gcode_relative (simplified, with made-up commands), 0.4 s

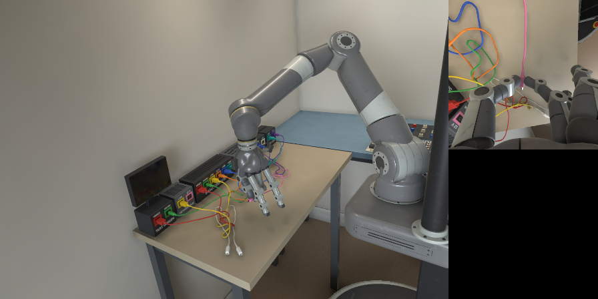R 442 209 73, 0 0 -100, -96 27 0, 5, tips 0 -17 175, 30 101 174, 0 11 177, -30 99 175. Base. Camera -143 940 653, 63 -67 -40, -76 -64 -13

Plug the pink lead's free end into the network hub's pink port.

G91 G1 X47.7 Y39.6 Z22.4 A0.8 B2.3 C-31.8 S0.0
M100 (index) 0.0 -4.4 2.3
M100 (ring) 0.0 -1.2 0.5
